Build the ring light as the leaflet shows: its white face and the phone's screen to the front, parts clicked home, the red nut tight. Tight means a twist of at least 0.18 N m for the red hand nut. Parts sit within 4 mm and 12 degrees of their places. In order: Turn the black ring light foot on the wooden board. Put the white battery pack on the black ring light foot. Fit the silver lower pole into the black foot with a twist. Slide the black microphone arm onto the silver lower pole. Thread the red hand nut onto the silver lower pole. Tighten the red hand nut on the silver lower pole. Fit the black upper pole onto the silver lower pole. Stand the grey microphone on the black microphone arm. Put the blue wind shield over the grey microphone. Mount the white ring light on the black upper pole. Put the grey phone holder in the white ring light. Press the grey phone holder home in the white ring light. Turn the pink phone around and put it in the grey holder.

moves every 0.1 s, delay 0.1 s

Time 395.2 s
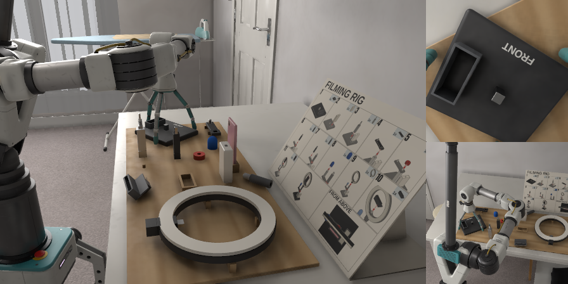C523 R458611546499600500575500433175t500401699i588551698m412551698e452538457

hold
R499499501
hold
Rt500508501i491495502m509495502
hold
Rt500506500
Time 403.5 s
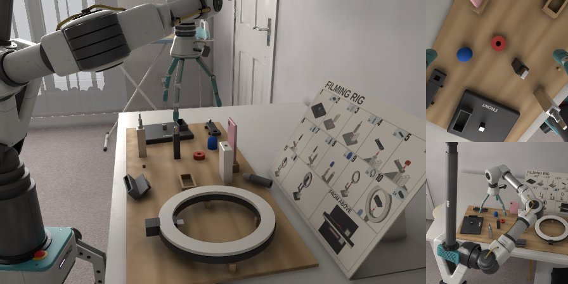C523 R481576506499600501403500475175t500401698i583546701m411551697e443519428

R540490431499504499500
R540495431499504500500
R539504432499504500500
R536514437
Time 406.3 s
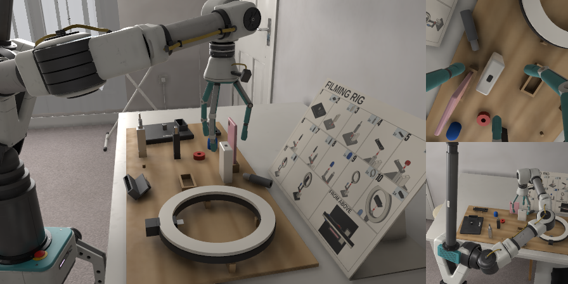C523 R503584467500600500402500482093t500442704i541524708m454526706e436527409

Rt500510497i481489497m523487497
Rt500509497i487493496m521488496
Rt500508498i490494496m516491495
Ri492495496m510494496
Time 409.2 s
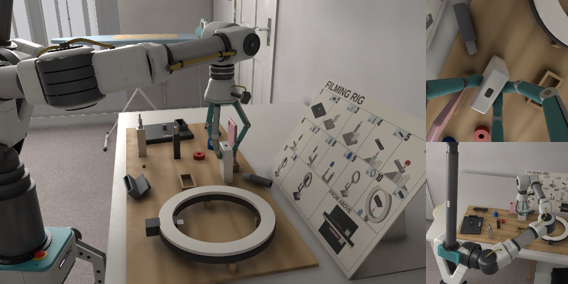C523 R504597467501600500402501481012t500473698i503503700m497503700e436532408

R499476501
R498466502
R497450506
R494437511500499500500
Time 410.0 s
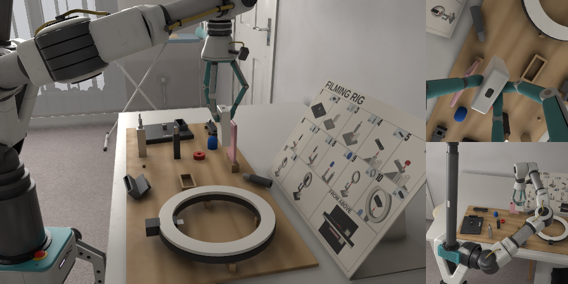C523 R501570473500600501402501480012t500473698i503503700m497503700e437520414

R469479569499497500500e505475535
R468493573500497500500e508482537
R467505574500496500500e510492537
R467514573
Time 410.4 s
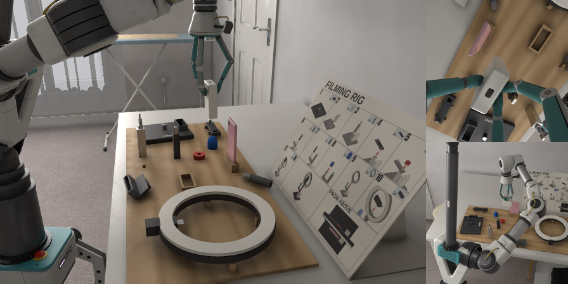C523 R492560494501600500403501477012t500473698i503503700m497503700e439510426

R468520572500496500500
R467522572
R467523572501496500500
R468525571501497500500
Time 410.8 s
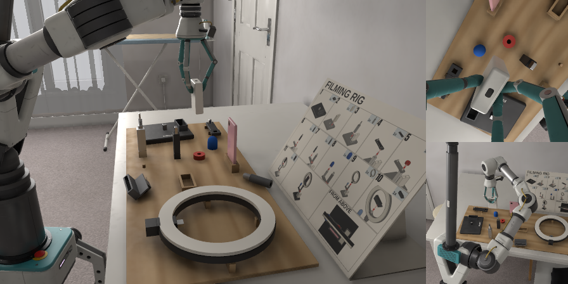C523 R482566518501600499404500473012t500473698i503503700m497503700e443510440

R469527569501496500500
R471529565
R477530551500497500500
R483528535
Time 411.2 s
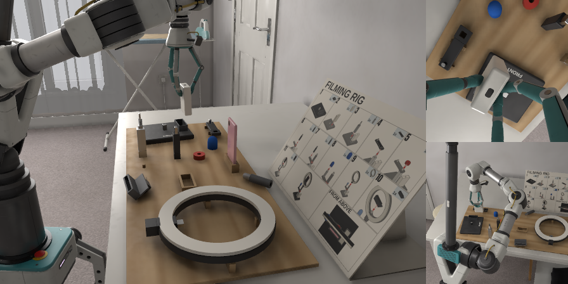C523 R472576541500600500405500469012t500473698i503503700m497503700e446513456

R491519518
hold
R498501502501500500500
hold
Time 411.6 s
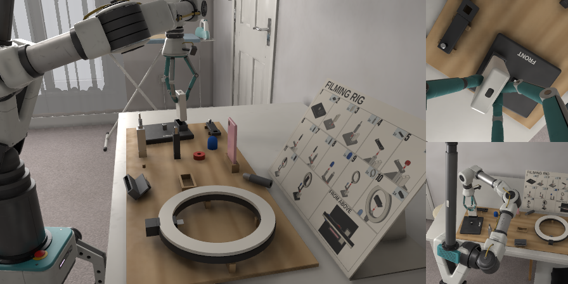C523 R468583549500600500405500468012t500473698i503503700m497503700e447517463

R499499501
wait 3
R499499501
hold
hold
R499502502499500501500
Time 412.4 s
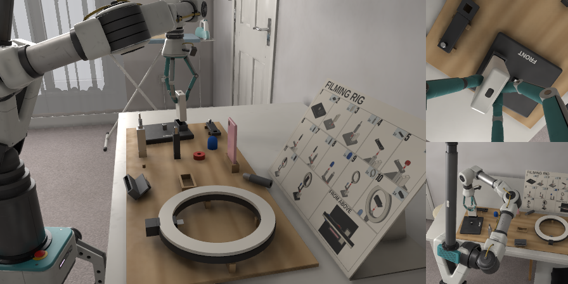C523 R468584550500600500405500468012t500473698i503503700m497503700e447517463

R498505503498499503500
R498505503
R499504502
R499503500
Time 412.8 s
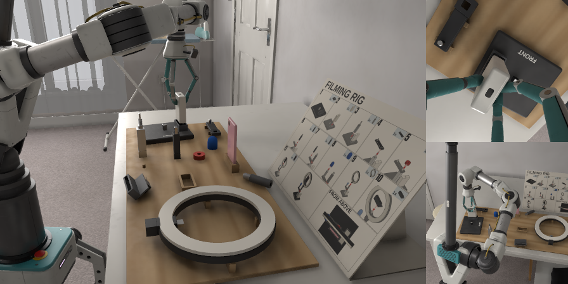C523 R467586550497600499406497467012t500473698i503503700m497503700e447518464

R499504500
R499505500
R499505501
hold
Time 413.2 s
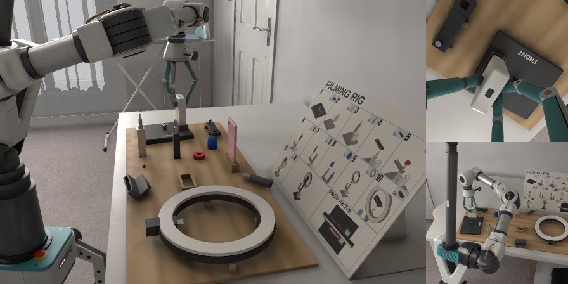C523 R467587550497600499406497467012t500473698i503503700m497503700e448519464

hold
hold
hold
R499505501
R499511501
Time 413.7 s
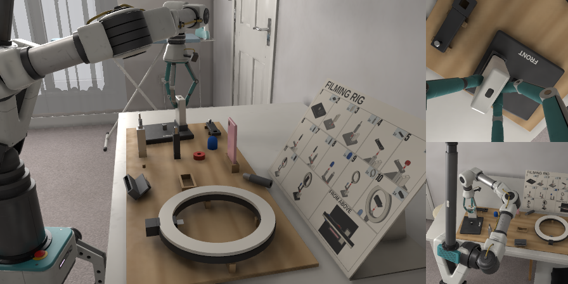C523 R467588550497600499406497467012t500473698i503503700m497503700e448520464

R499513501
R499510500
R499505500
hold
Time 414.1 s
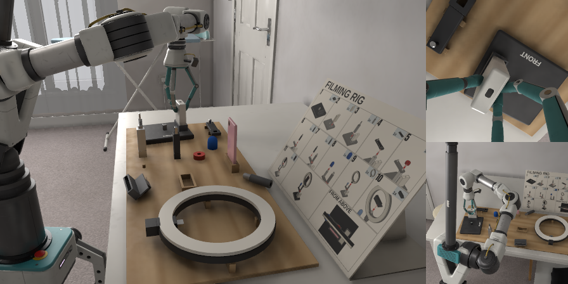C523 R467592550497600499406497467012t500473698i503503700m497503700e448522464

hold
Rt500499499i488491492m513492492
R499501501t500485500i506502500m494502500
Rt500485500
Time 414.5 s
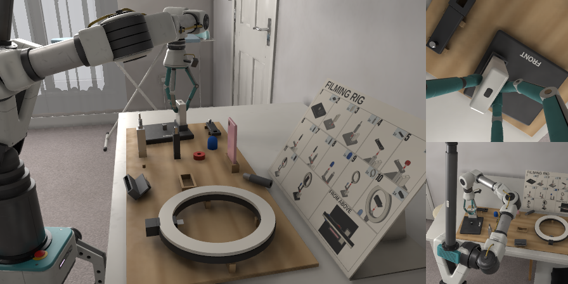C523 R467592550497600499406497467014t500469698i504502699m496502699e448522464

Rt500484500
Rt500499501i503502501
R499499501t500506501
Rt500509500i501500500
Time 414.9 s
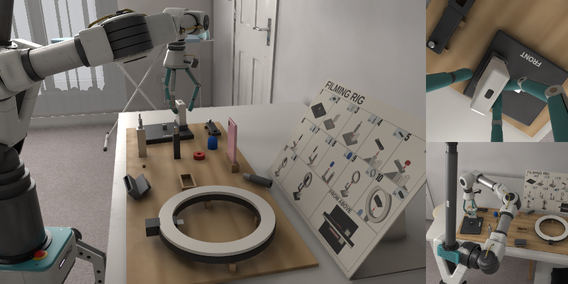C523 R467593550497600499406497467031t500456698i509506700m491505700e449522464

hold
Rt500502500
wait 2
R497497501
R496494500
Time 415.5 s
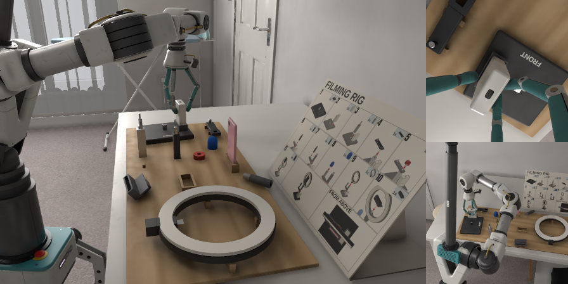C523 R467593550497600499406497467027t500463698i510506700m491505700e449522464

R496488500
R498481500t500499501
R499469500t500498501
R498460498499500500500t500498501e493479502
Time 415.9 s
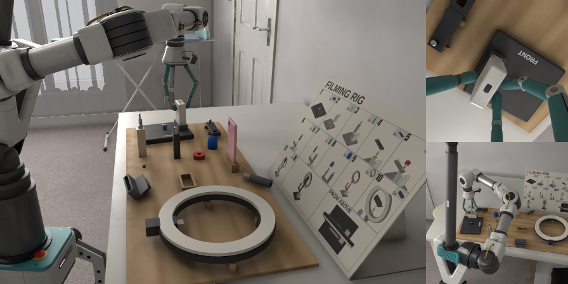C523 R467589550497600499406497467027t500462699i510506700m491505700e448521464

R488459485496501499500
R475463469493503497500t500499500
R465474455490504496500
R459482448488504496500
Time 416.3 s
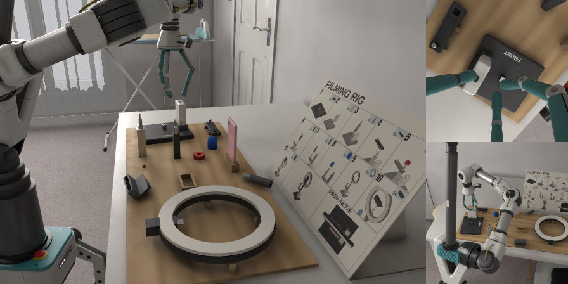C523 R462576543499600494405497469028t500460700i510505700m491505700e445512462

R458490446487504496500
R458494445487505496500
R459499445487505495500e482472471
R461503447488505496500e480471473
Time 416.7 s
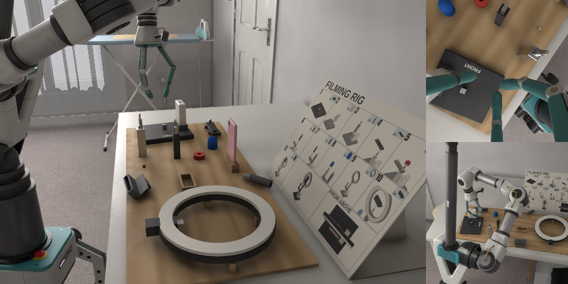C523 R449573524504598481403499474028t500460700i510505700m491505700e442504451

R469511456490503497500
R480516468493502498500
R490515482
hold
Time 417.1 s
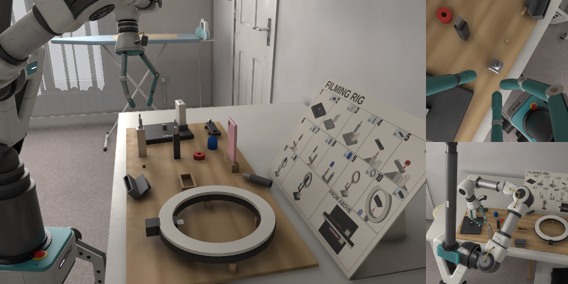C523 R440576509507595471403501477028t500460700i510505700m491505700e436497443

hold
hold
hold
R500508499
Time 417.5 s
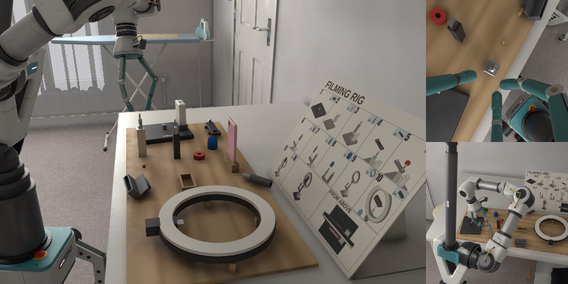C523 R440578508507595470403500478028t500460700i510505700m491505700e436497442

R501517496
R502525494500501501500
R503529493
R502530492
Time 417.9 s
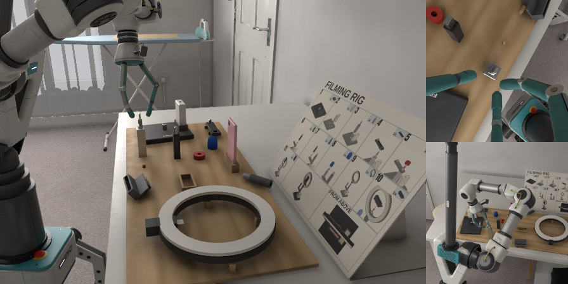C523 R440583506507595470402500478028t500460700i510505700m491505700e438500441

R501531491
R501530491
R501528492
R502521494
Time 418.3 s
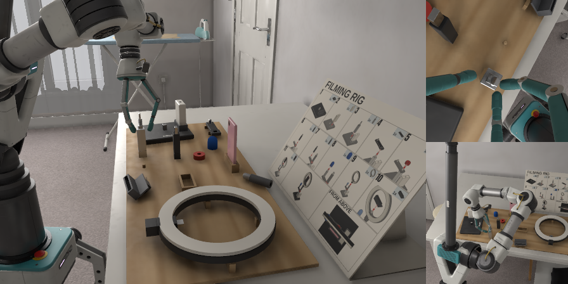C523 R441594503506595470402499478028t500460700i510505700m491505700e440505439

R503515497
hold
R501503500
hold
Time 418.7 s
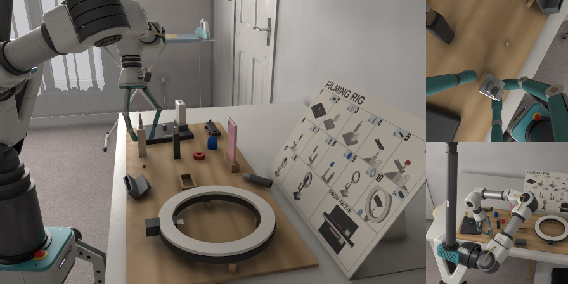C523 R442599502506595470402499478029t500460700i510506700m491505700e442509438

hold
Ri499499499
Rm499500500
Rt500505500i496497500m500499500
Ri496498500
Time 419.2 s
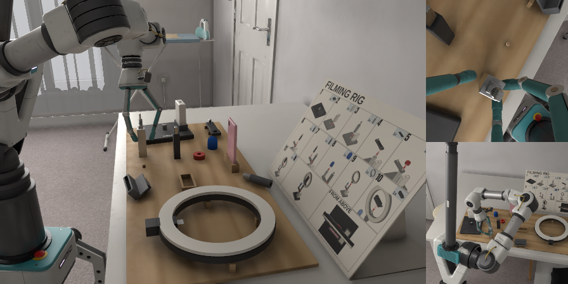C523 R442599502506595470402499478028t500460700i509505699m491506700e442509437

Rt500505500i500500501m501500500
Rt500505500i502501500
Rt500505500
Rt500505500
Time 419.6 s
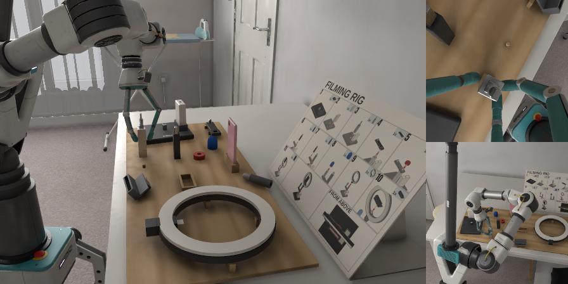C523 R442599502506595470402499478023t500467700i508505700m491505700e442509437

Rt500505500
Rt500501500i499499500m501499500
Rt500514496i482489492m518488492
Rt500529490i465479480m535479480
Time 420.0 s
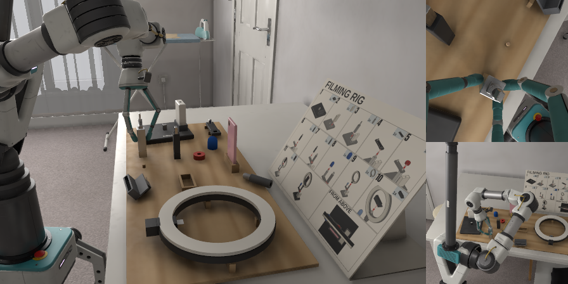C523 R442599502506595470402499478021t500471700i509506700m491506700e442509437

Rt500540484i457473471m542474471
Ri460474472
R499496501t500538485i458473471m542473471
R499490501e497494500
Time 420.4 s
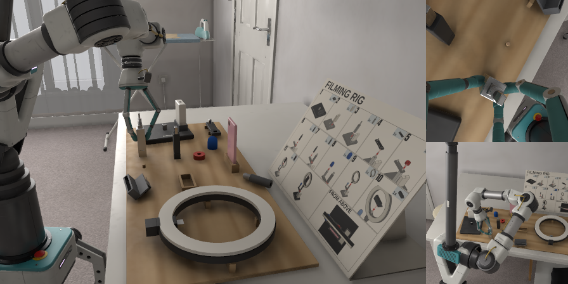C523 R442599502506595470402499478012t500475698i503505698m496505698e442509437

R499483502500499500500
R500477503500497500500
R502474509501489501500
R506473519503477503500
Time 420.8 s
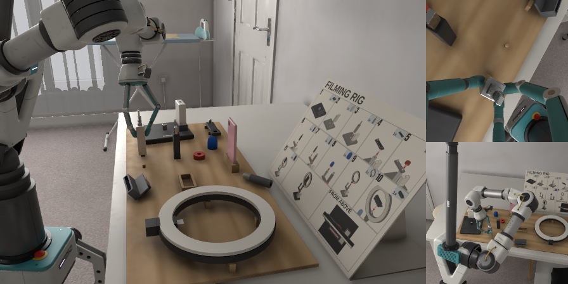C523 R442595502506595470403499477012t500475698i503505698m497505698e440506437

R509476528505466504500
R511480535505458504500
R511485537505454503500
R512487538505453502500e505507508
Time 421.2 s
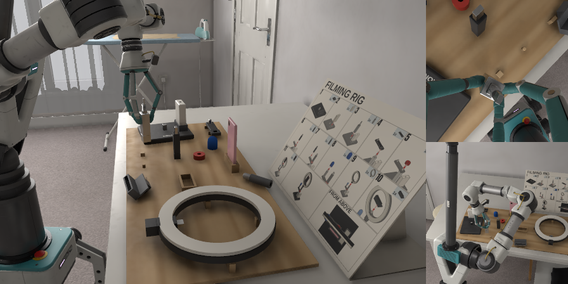C523 R445588510511597477415497447012t500475698i503505698m497505698e440505439

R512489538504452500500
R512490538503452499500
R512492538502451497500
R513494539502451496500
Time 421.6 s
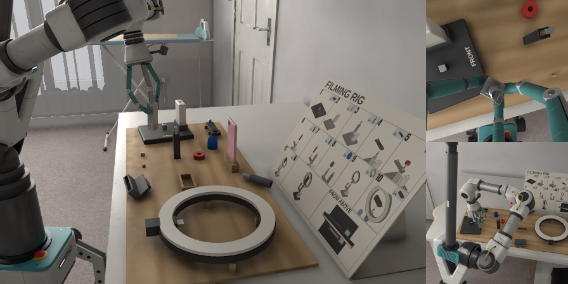C523 R450584523519598490455499411012t500475698i503505698m497505698e442507442

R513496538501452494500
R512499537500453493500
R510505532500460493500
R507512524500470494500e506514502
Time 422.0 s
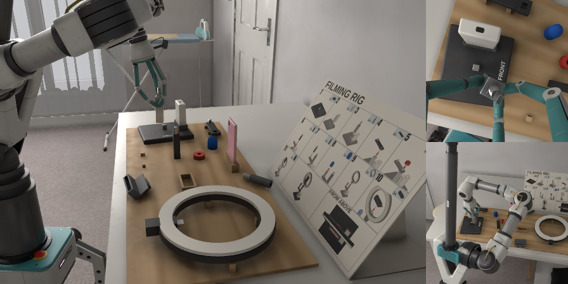C523 R455583536526597504508501400012t500475698i503505698m497505698e444511445

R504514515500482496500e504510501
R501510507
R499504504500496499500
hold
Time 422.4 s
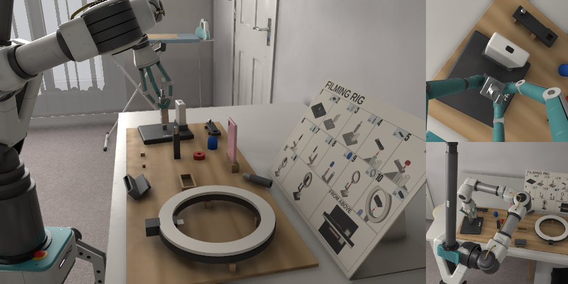C523 R458587543529595511535500406012t500475698i503505698m497505698e446514447

hold
hold
R499501501
R499504501499500501500
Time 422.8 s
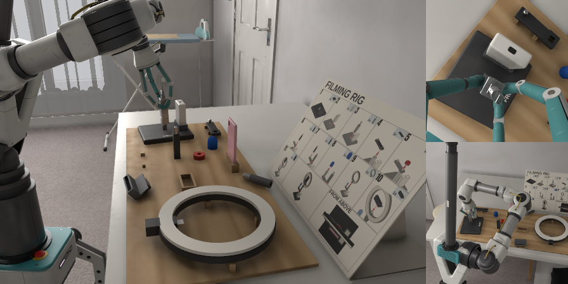C523 R457587543529595511536500407012t500475698i503505698m497505698e446515447

R499506501
R499506502
R499506501
R499506501
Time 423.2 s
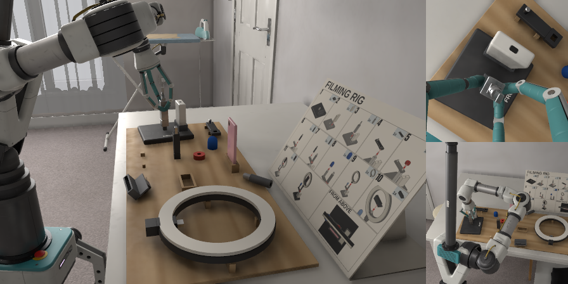C523 R457589543528595510536499407012t500475698i503505698m497505698e446516448

hold
R499502501
hold
hold
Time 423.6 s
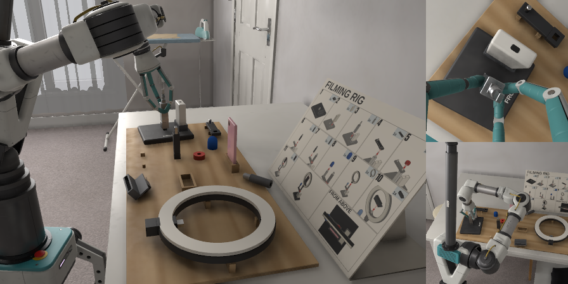C523 R458591543528595510537499407012t500475698i503505698m497505698e446516448

hold
R499506501
R499513501
R499519501
R499520501
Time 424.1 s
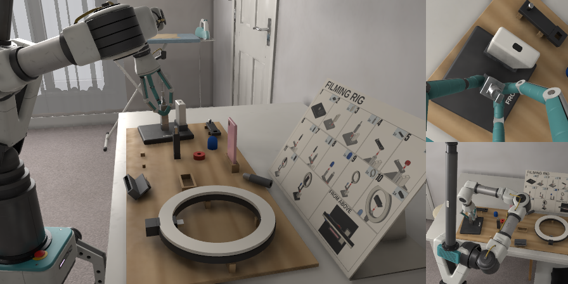C523 R458593543528595511536500407012t500475698i503506698m497506698e447517448

R499523501
R500525501
hold
Rm539472473
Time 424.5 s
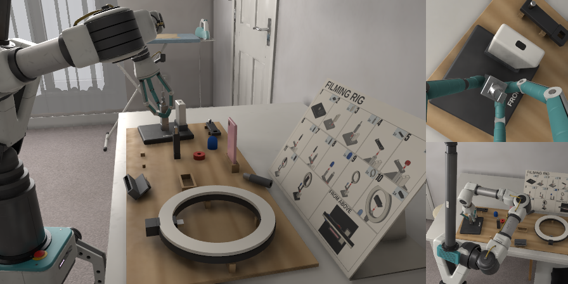C523 R457596543529595512536500407013t500476697i505506698m499506696e447519448

hold
hold
R501508500
R500501500
R500497500
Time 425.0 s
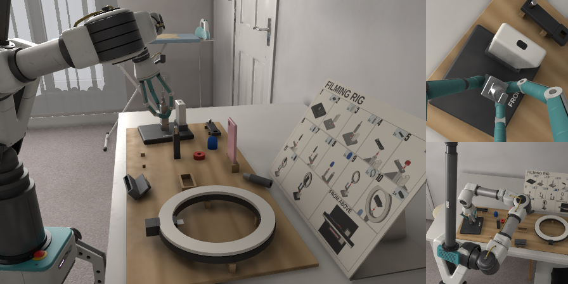C523 R457596543529595512536501407013t500476697i505506698m499506696e447520448

R500494501
Ri456472470
R499495501
hold
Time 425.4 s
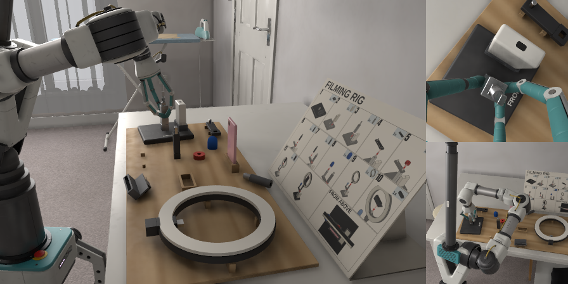C523 R457595544528595511536500407013t500476697i504506698m498506697e447519448

hold
R500496500t500481501i505499501m492499502
Rt500480502
Rt500478502i505500501
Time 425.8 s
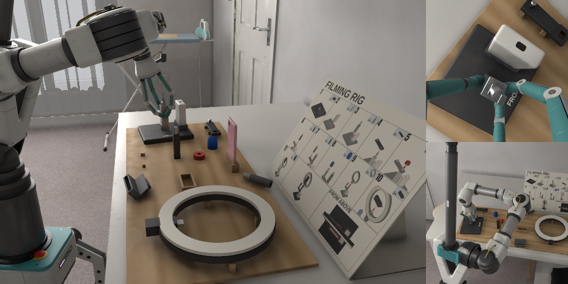C523 R458595543528595510537499407014t500473697i505505698m497505698e447519448

Rt500485500i505500501m495500502
Rt500497499i505500501m495500502
Rt500504499i505499501m495499502
Rm497498500
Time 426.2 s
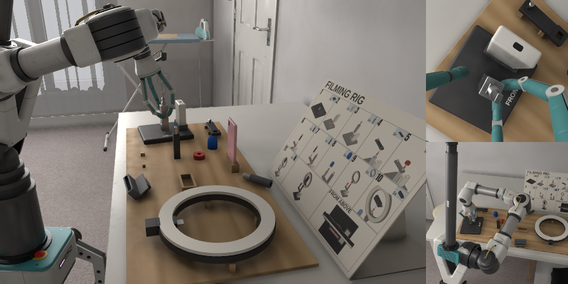C523 R458594543528595511536500407037t500450698i510506700m489506700e447518448

Rt500503500i500498500m500497499
Ri497497499m504497497
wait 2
R498500501
R498499500
R496493499
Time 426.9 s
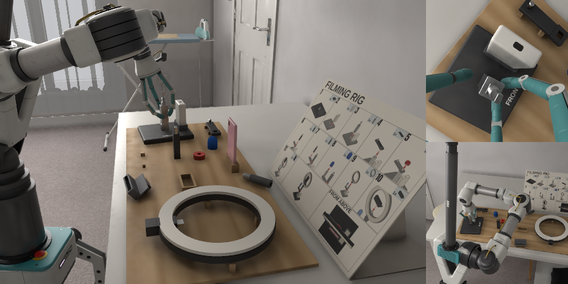C523 R458594543528595510536499407034t500455698i512505700m490506699e447519448

R494483498
R490467497
R488454496500502501500
R492447495502509503500i498501500m500501501e489475493
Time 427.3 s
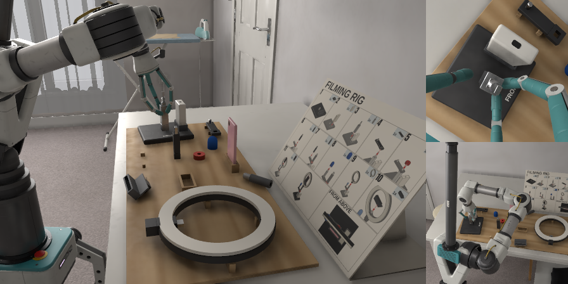C523 R456590542528595511537499407032t500455698i511505700m491504698e446516447

R502448495503518505500
R518460497505530508500t500498501
R532475499507540510500t500497501
R542487500507546512500t500497501
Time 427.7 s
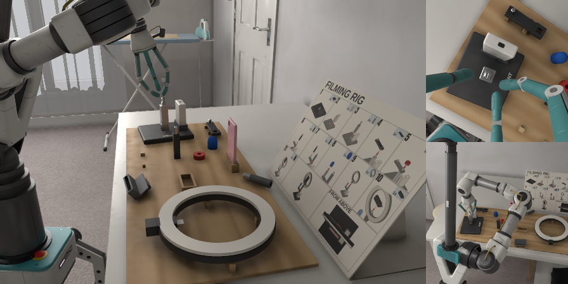C523 R456574540525596509520504402032t500455698i509506700m490505699e443508445

R545493500507549512500i501500500
R546496500505550511500
R546499501504550510500t500499500
R547503501503550510500
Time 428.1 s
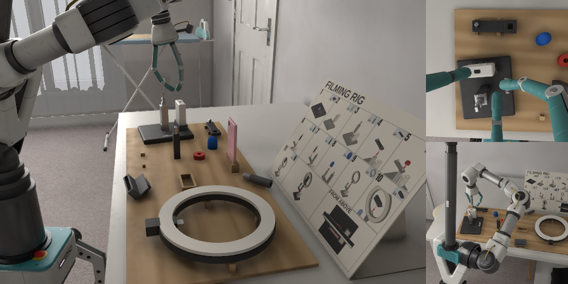C523 R470570540515599506465511407034t500452699i510506700m490505699e444510449

R546508502502549509500
R545518501501548508500
R541528501500545507500
R535543501499538506500
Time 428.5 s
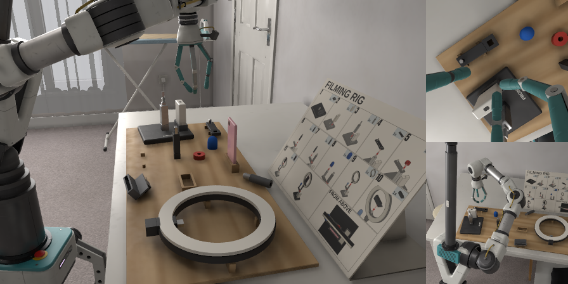C523 R485573540505600502420506441035t500451699i510506700m490505699e446513457

R527553501499530504500
R517554501499519502500
R508546501
R502529501
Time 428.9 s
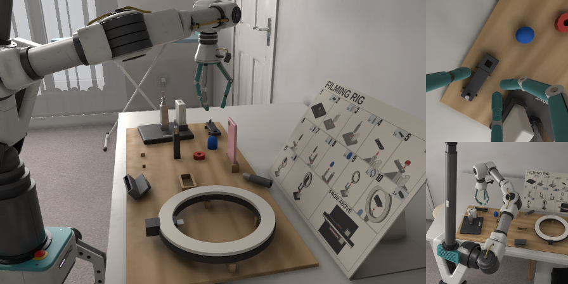C523 R495589540499600500403499475035t500451699i510506700m490505699e448522463

R499515501500501500500
hold
hold
hold
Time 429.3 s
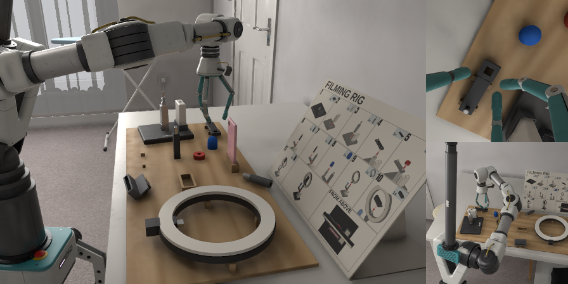C523 R496597540499600500402499478035t500451699i510506700m490505699e449526463

hold
R500509500500500499500e502503501
R500520500
R500528500
R499529501
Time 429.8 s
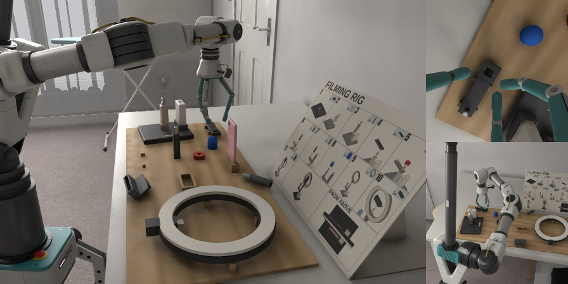C523 R496599540500600500402500478035t500451699i510506700m490505699e450527463

R500523501
R501516502
R502509501
hold
